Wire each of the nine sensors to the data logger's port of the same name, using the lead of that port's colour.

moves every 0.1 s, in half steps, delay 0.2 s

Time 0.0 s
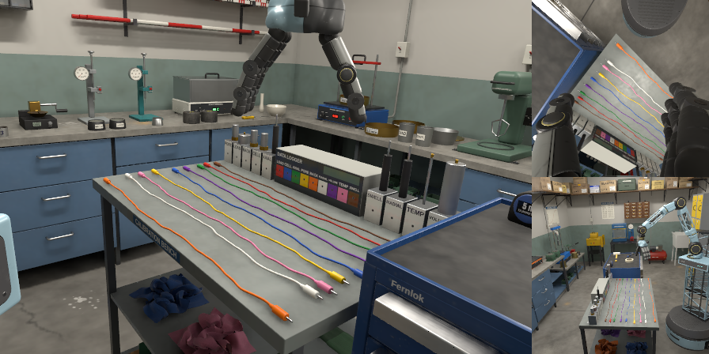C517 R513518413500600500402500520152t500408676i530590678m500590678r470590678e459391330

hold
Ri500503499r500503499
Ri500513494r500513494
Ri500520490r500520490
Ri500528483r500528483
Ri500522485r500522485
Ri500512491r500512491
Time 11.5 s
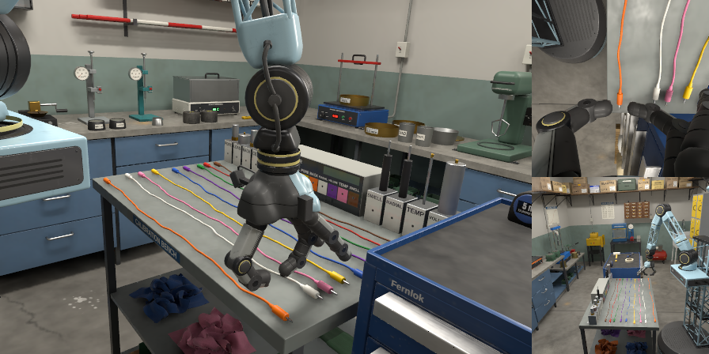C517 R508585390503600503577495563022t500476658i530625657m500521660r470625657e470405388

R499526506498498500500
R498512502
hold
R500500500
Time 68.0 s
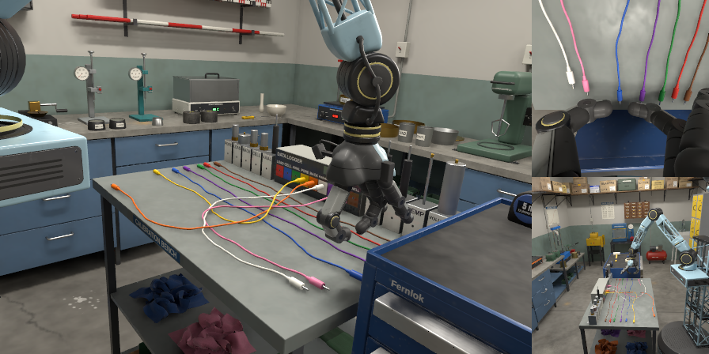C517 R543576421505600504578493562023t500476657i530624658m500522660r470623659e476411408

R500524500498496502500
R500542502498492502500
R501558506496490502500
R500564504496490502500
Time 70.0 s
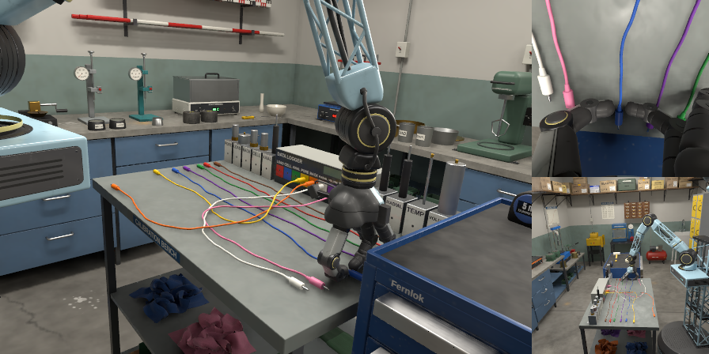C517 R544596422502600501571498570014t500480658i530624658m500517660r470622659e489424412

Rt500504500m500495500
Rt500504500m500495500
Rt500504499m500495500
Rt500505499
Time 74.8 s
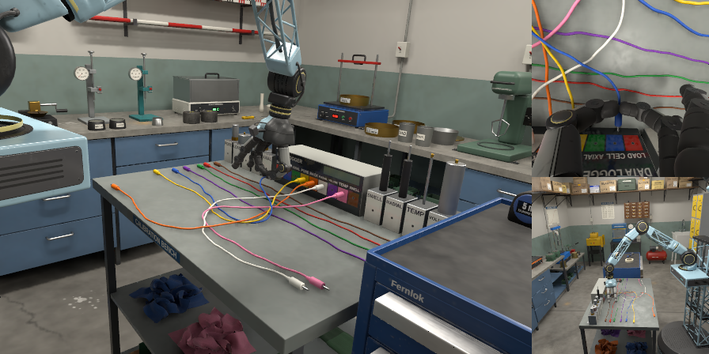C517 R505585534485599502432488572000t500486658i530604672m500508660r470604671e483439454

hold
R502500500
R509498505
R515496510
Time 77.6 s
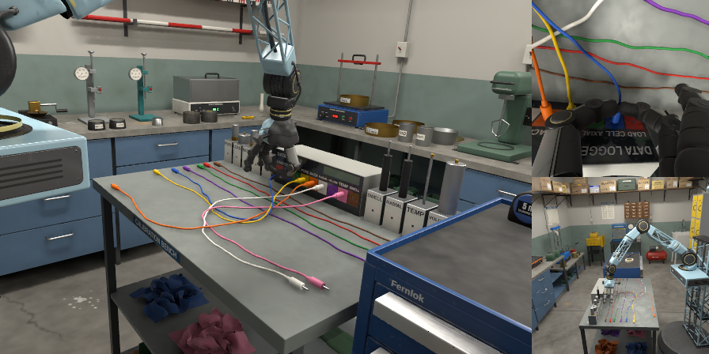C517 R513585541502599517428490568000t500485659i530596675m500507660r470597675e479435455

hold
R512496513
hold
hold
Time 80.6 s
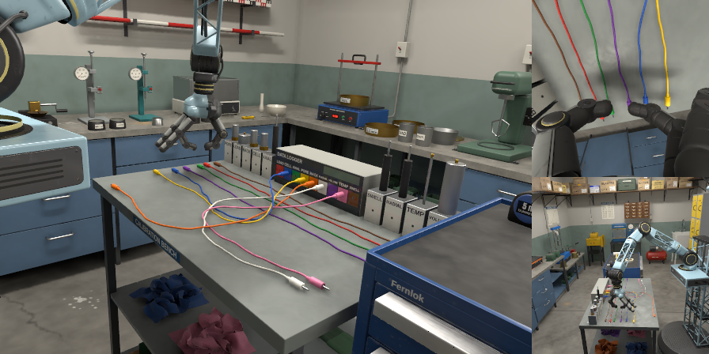C517 R448576569497600499413497452023t500476658i530623659m500522660r470623658e462440478

R487500508500490500500
hold
hold
hold
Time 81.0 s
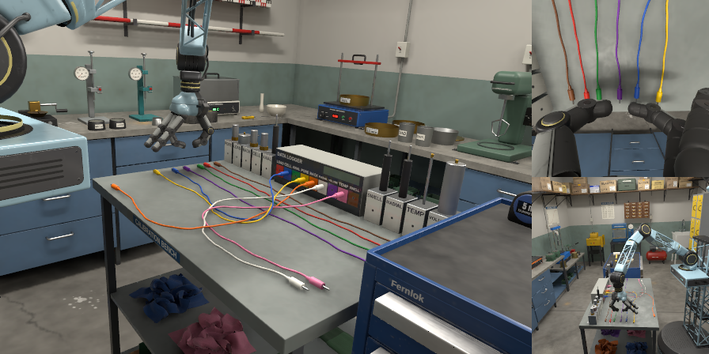C517 R441576573498600498420497440023t500476658i530623659m500522660r470623658e460442480

R500512498500500500500
R501530494500498500500
R503554490498496502500
R505568489498496502500
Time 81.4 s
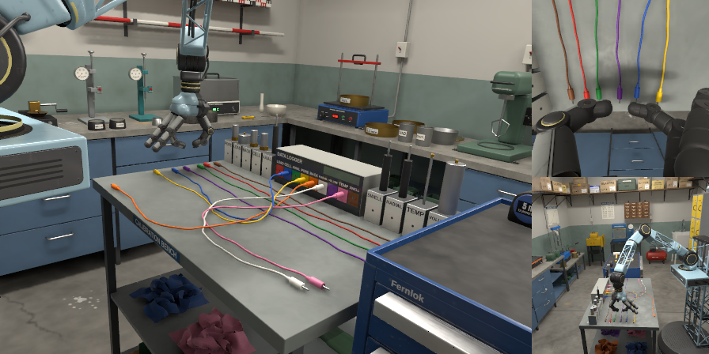C517 R441578573498600498420497440023t500476658i530623659m500522660r470623658e460443481

R505570489498496502500
R503558492
R501538494
R500520498
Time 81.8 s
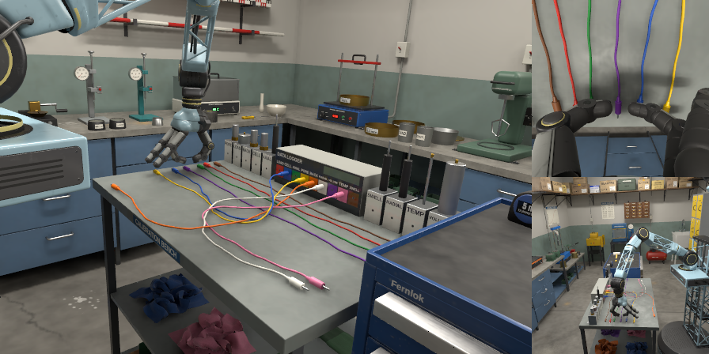C517 R442591571496600497422495438023t500476658i530623659m500522660r470623658e463451484

hold
R500502500
hold
hold
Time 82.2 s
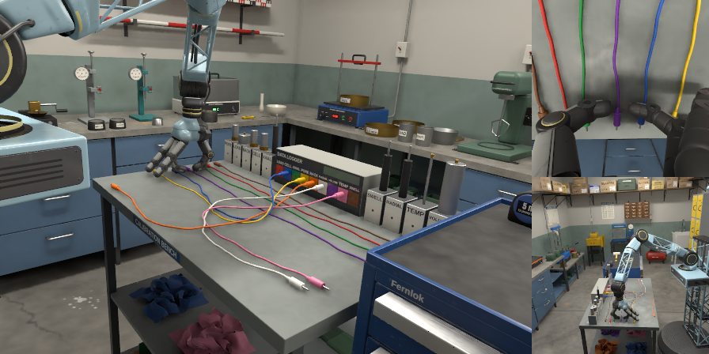C517 R442595570497600497422495438023t500476658i530623659m500522660r470623658e463452485

hold
hold
Ri500502498
R498500502t500504500m500497500
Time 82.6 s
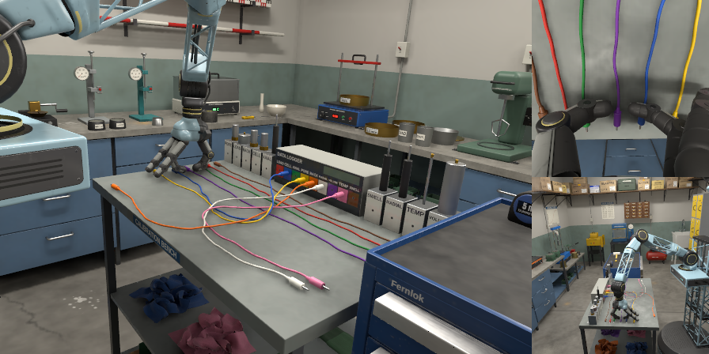C517 R442595570497600497422495438023t500476658i530623659m500522660r470623658e463452485

R497500504t500505500m500495500
R497500504i500502498
Rt500504500m500495500
Rm500495500
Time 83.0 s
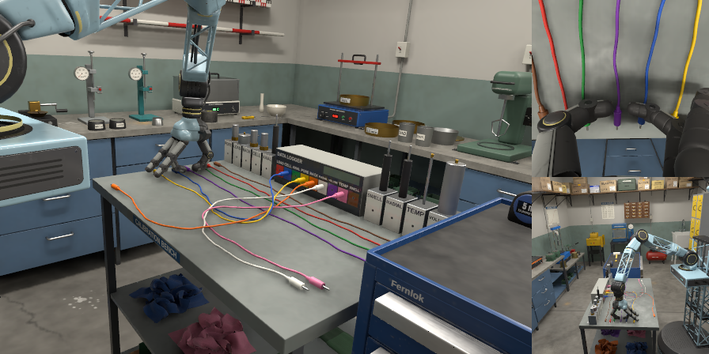C517 R442595571497600497422495438017t500479658i530622659m500519660r470623658e463453485

Rt500503500
Rt500503500m500495500
Rt500504500m500495500
Rt500504500
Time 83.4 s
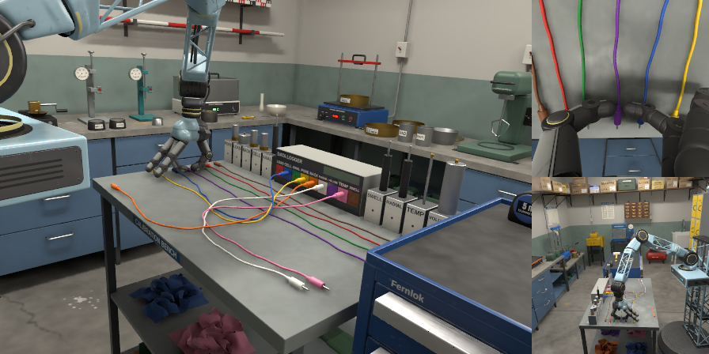C517 R442595571497600497422495438009t500482658i530622660m500514660r470623658e463453485

Rt500504500m500495500
Rt500504500
R500498500t500499500m500500501
R500492500t500501498i500502498m500498498r500501499
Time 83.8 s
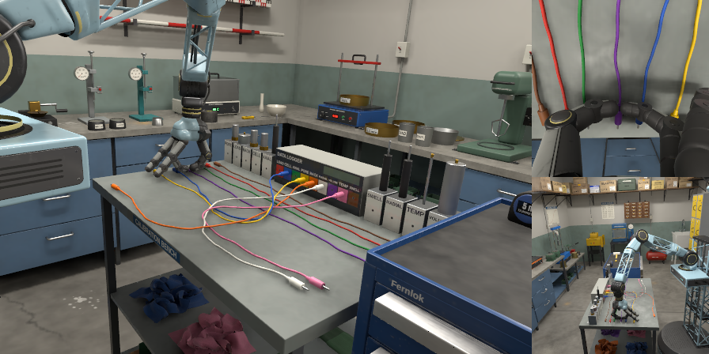C517 R442595571496600497422495438000t500486658i530622660m500509660r470623658e463453485

R500484500t500502498i500499501m500496497r500498502
R500474500t500504498i500496503m500494497r500494505
R500470500t500503499i500495504m500497499r500493505
R500480500r500495504
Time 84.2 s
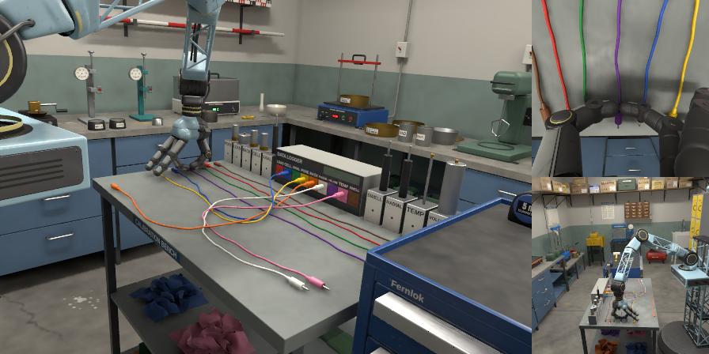C517 R442593571497600497422495438000t500486658i530620661m500508660r470622660e462451484

R502492500t500502499i500495504
hold
hold
R500498500i500499500r500502498
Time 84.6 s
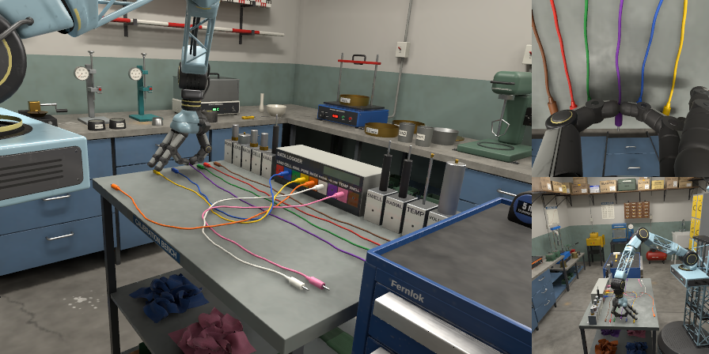C517 R442590571497600497422495438000t500486658i530615665m500508660r470613667e462449483

R500490500498504502500i500501499r500503498
R502478498498508502500i500501499
R505464495498520502500i500498501
R509458493498532504500
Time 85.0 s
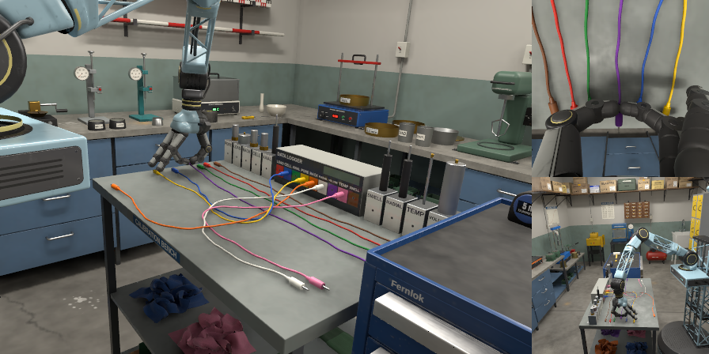C517 R442588571496600496421494439000t500486658i530613666m500508660r470612668e462448483

R515460492498544504500r500503498
R521466489498552502500t500501500i500501499m500498499r500503497
R521474487498558500500i500502498r500503497
R522480485498560500500i500504498
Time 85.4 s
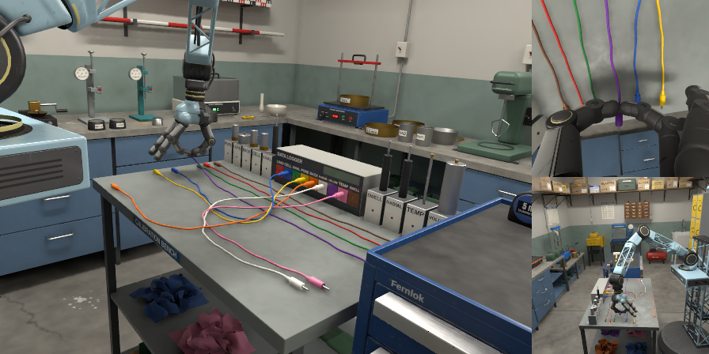C517 R444580570493600497408492461000t500486658i530611668m500508660r470615665e462442479

R526486481500560500500i500504498r500499500
R531486476500558500500i500503498r500499501
R544488462500554500500i500504496
R556492449500550500500i500505496r500501499
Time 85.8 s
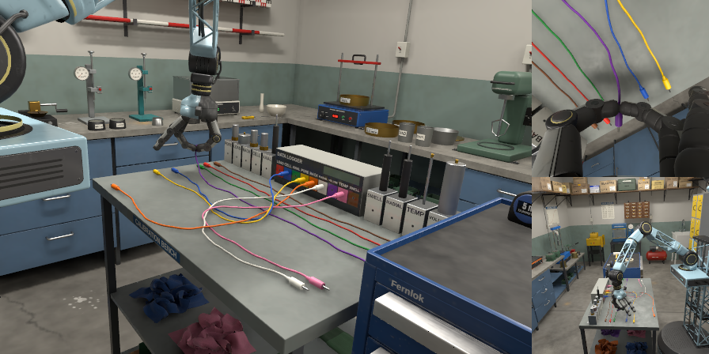C517 R449576566492600500400492504000t500486658i530616664m500508660r470616664e459435475

R573494435500546500500i500507494m500499499r500501499
R579496424500544500500
R585498419500542500500r500502499
R585500417498538500500
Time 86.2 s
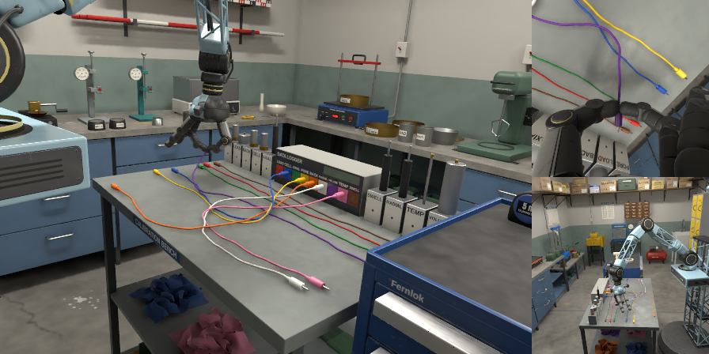C517 R462575555493600504409492540000t500486658i530617664m500509660r470617663e461427465

R585500419498532500500i500505496
R587502419498528500500
R587504417496520502500
R588506415496512502500
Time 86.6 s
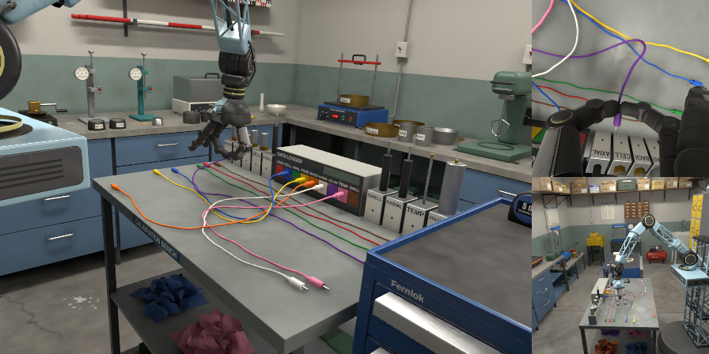C517 R480575538493600505422492563000t500486658i530617664m500509660r470619662e466422455

R589506417494506503500
R588506415494504503500
R587506417494502503500
R589508417496504502500
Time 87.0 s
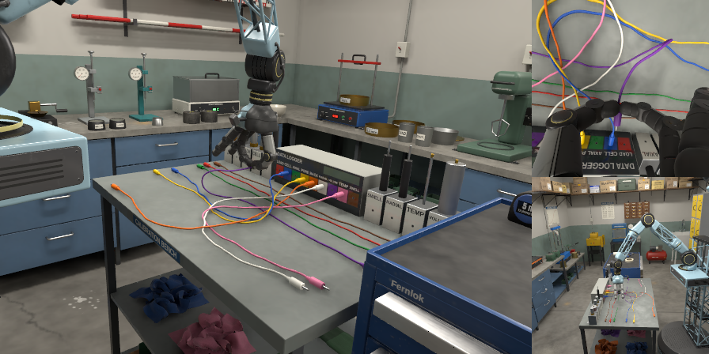C517 R498576520492600503428492569000t500486658i530621661m500509660r470619662e475423443

R587508419496504502500
R586510425494504503500
R580512444492502503500
R573518467493502505500
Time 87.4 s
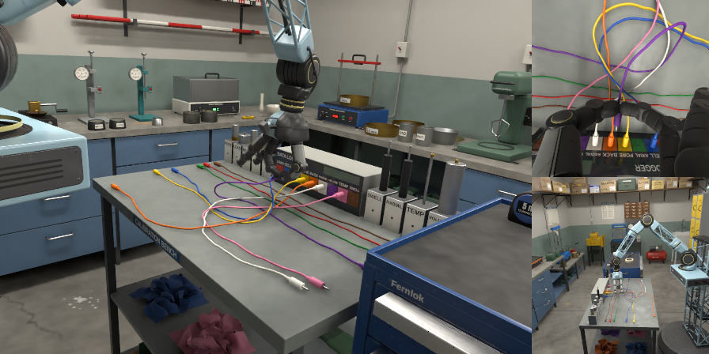C517 R517577502489599500430492571000t500486658i530621661m500509660r470619662e483426433

R558524493491500505500
R546524511491500505500
R530518518493500505500
R518512516
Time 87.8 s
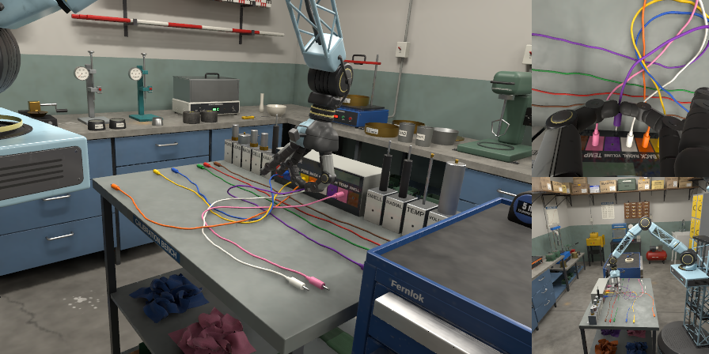C517 R531581496485599495431494572000t500486658i530621661m500509660r470618662e491435434

R509506507498500500500
hold
hold
hold
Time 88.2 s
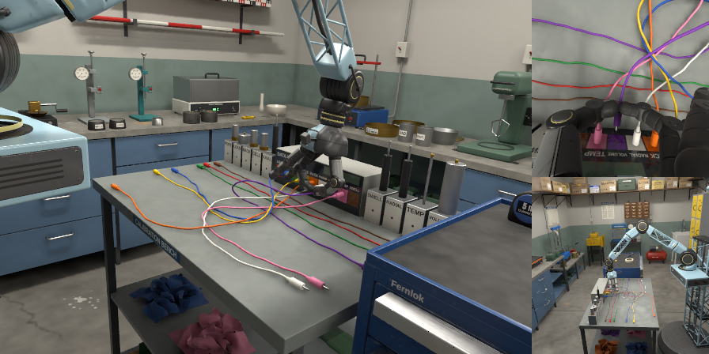C517 R535584499483598492431494572000t500486658i530621661m500509660r470618662e493439436

R505498507
R512496517
R517496520
R517498520502500498500
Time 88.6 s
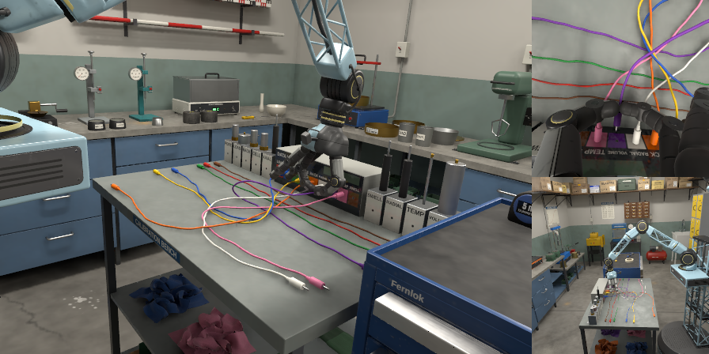C517 R536583500483598492431494572000t500486658i530621661m500509660r470618662e493440437

R512502515
R507506509
R505510505
R505510505
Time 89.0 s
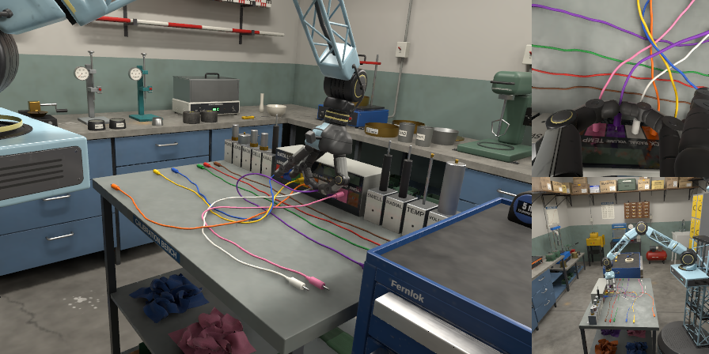C517 R538584503484598493431494572000t500486658i530621661m500509660r470618662e494442439

R505506505
R504502503
R504500502507500489500
R502500502516498480500
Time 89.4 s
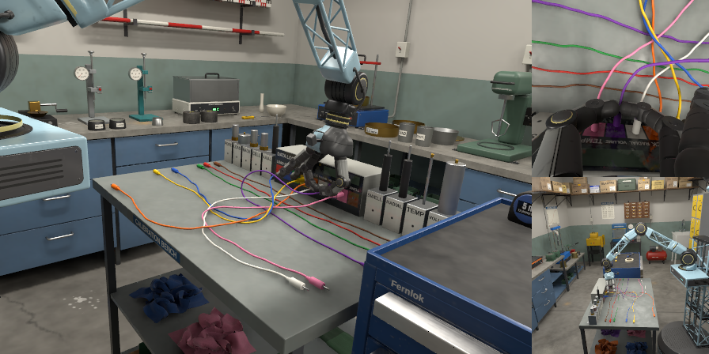C517 R539585504484598493431495572000t500486658i530621661m500509660r470619662e494444439

R500500502519496475500r500500499
R500500500519496475500
R500500502519496475500
R500498502519496474500
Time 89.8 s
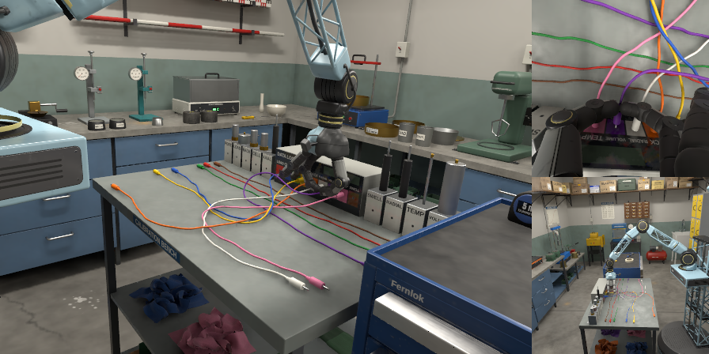C517 R540585505500600504430497571000t500486658i530621661m500509660r470618662e490435437

R500498502519496475500
R500498504519496477500
R502498502512498484500
R500498502
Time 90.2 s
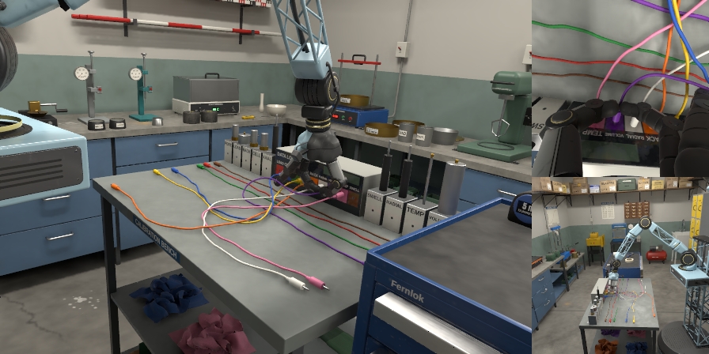C517 R540585505517597518428500569000t500486659i530621661m500509660r470619661e483428437

hold
hold
hold
hold
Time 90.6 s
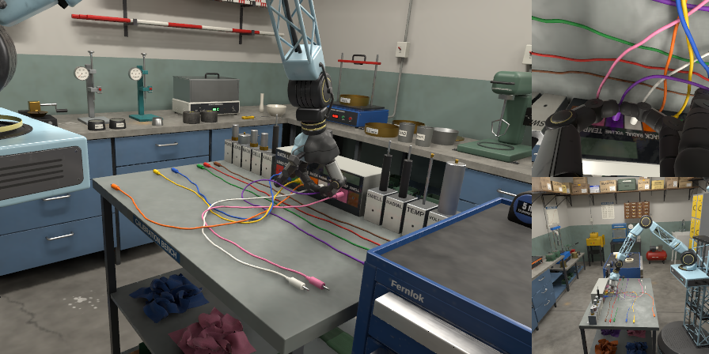C517 R540585505520596520427501569000t500485659i530621661m500509660r470619661e482426438

R504500503
R507500507
R509500509
R509500511
R512500513
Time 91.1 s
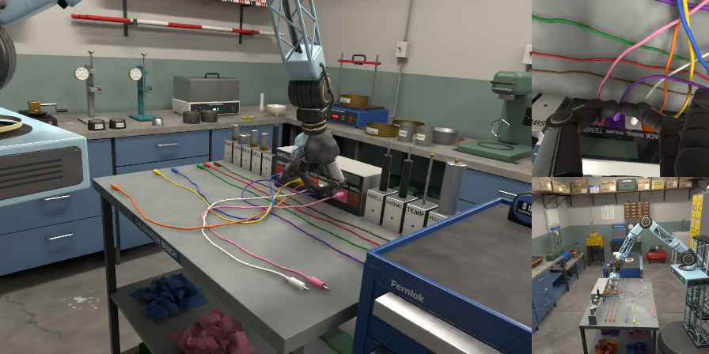C517 R540585505520596520428501569000t500485659i530621661m500509660r470619661e482427438

R514498514
R516498516
R516500516
hold
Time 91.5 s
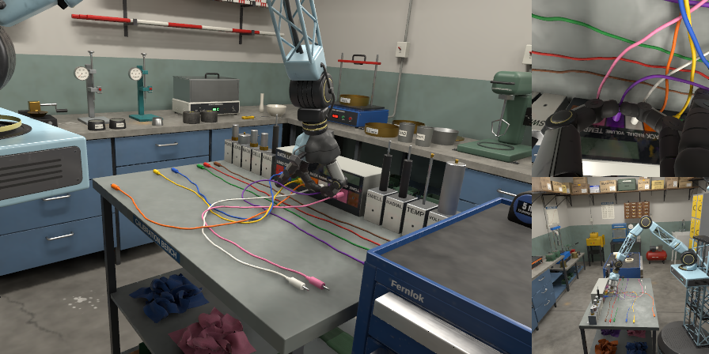C517 R541585506520596520428501569000t500485659i530621661m500509660r470619661e483428438

hold
R507498509t500501499i500501499m500499500
R503498506t500496499i500502498m500504500r500502499
R496498498t500492499i500503497m500510500r500504497
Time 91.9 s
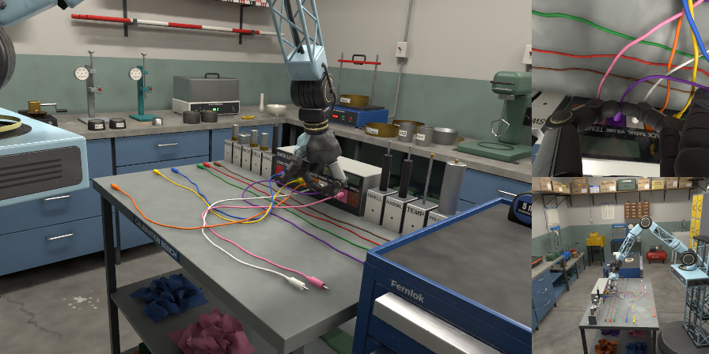C517 R541585506520596519428501569000t500486659i530621661m500509660r470619661e483428439

R489496489t500491500i500505496m500512501r500505497
R484496484t500492500m500510501r500504497
R484496484t500496500m500505500
R486488488
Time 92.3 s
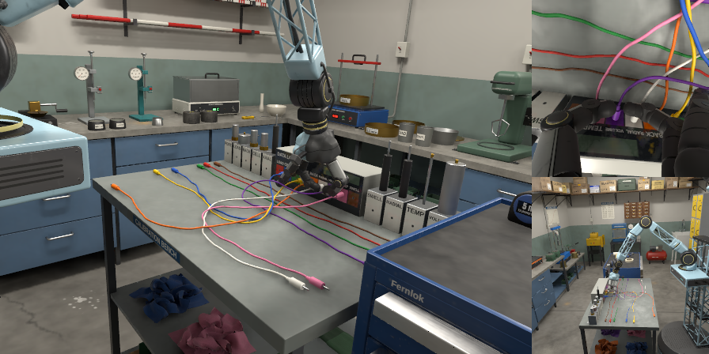C517 R540585505520596520427501569017t500479658i530622659m500519660r470624658e481426438

R486480486
R485470480498504502500
R490468471498512504500
R501472456498526504500
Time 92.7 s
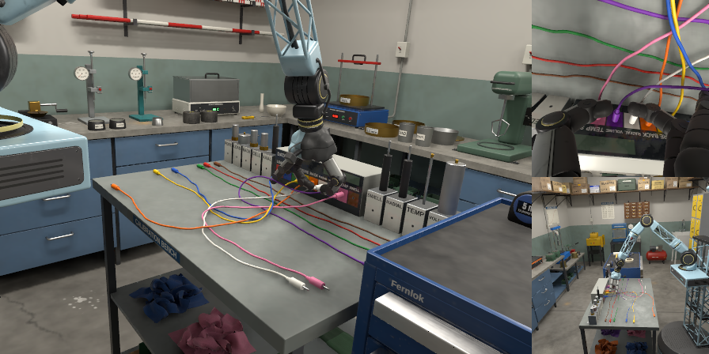C517 R537582502520596520427501569023t500476658i530625657m500522660r470625657e479421435

R511480438497540506500
R519488423497554508500
R523496411497562510500
R524498402497564512500
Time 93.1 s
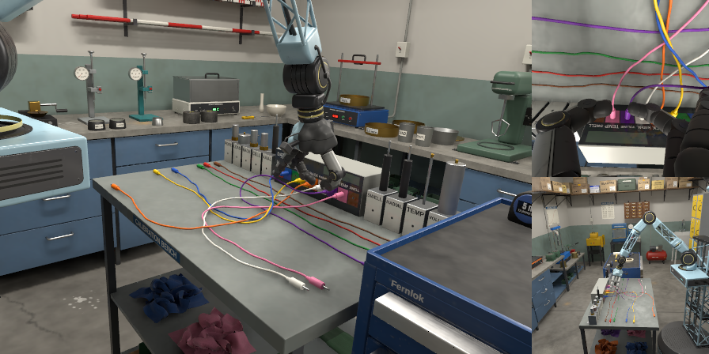C517 R537576491520597514445499583023t500476658i530625657m500522660r470625657e474416433

R522498401497564512500
R522500401499566512500
R522500403501566512500
R531500408503566512500
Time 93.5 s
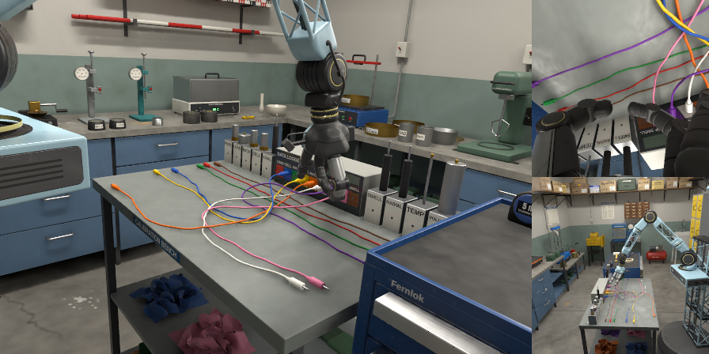C517 R542576471516599505489497599023t500476658i530625657m500522660r470625657e474415429

R537498411503564510500
R549500420505564509500
R556500431507564509500
R563500438507560507500
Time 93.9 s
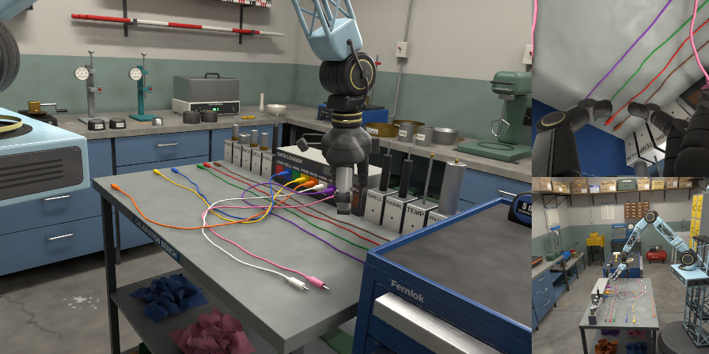C517 R549576451510600501537495593023t500476658i530625657m500522660r470625657e478416422

R560500450507554505500
R546500466504540503500
R532498478502524502500
R515500490502512500500
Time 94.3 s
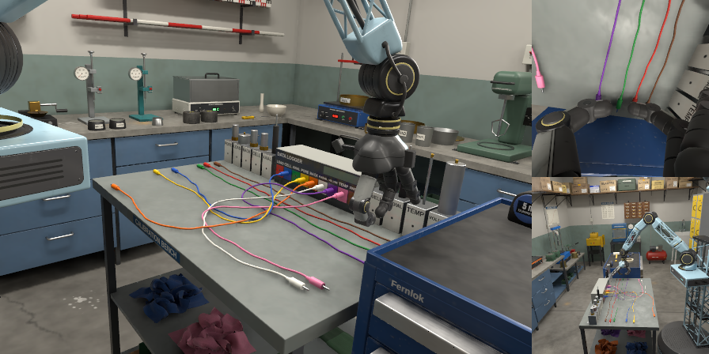C517 R561576439505600504572494569023t500476658i530625657m500522660r470625657e484421418

R504500498
hold
hold
hold
